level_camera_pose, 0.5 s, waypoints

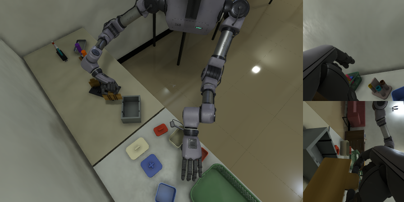R -260 803 481, 5 67 -74, 99 -14 -6, 17, tips 16 23 108, 23 68 110, 5 44 68, -12 41 59, -27 38 55. L 133 728 75, -3 83 -56, 10 56 82, 96, tips 15 12 123, 26 -105 124, 5 -106 125, -16 -106 122, -40 -102 103. Base. Camera 996, -1 88 48, 100 1 0
R435701370505567426599486494017t500500500i500500500m500500500r500500500l500500500 L533682269497583444510556582096t500500500i500500500m500500500r500500500l500500500 B500500500

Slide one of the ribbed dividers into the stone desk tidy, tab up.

R462703371504560420599486495002t501503499i500497499
